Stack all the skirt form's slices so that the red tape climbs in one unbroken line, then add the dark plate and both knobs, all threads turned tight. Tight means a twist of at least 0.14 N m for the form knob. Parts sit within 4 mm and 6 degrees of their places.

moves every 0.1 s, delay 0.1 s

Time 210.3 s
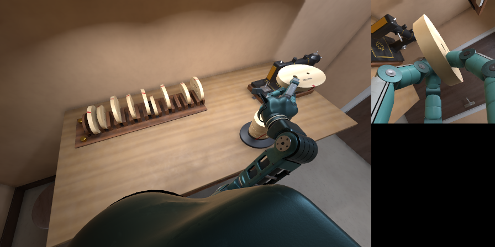C554 R583583348558494581569452446008t500495652i522513652m495503651e531632271 E464554

R499515500
R499522500
R499529500
R499539500
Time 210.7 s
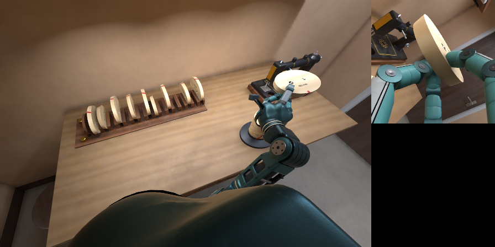C554 R583590348558493581569452446008t500495652i522513652m495503651e527636268 E464554

R500546499
R499550499
R499549499
R499542500
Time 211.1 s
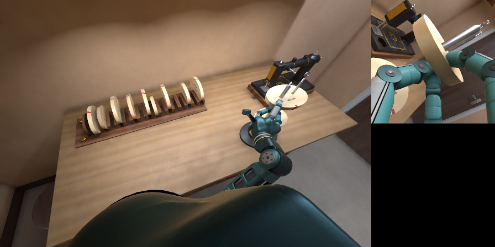C554 R584608348558493581569452446008t500495652i522513652m495503651e517641261 E464554

R499532499
R499517499
hold
hold
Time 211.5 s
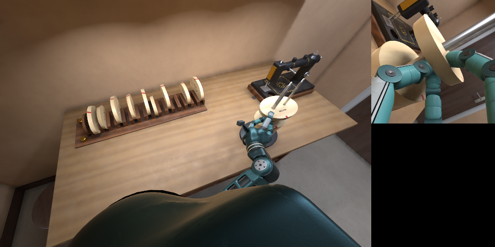C554 R583623348558494581569452446008t500495652i522513652m495503651e512644257 E464554

hold
R499503499500500500500t500524482i465480476m529483473
R499507499499500501500t500508492i477487488m513493488
R499509499497500501500t500487499i494497498m491505499
